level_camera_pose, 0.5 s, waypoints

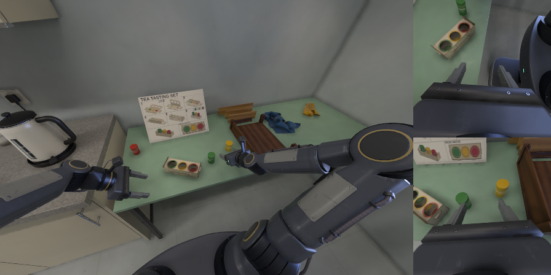R 115 559 472, -32 60 74, 92 0 40, 75. L -245 514 267, 62 74 25, 37 0 -93, 75. Camera 671, 0 69 73, 100 0 0
R529640368468560574592500540075 L439628317562574525537500407075

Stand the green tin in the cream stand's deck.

R512640367478560577596500527075
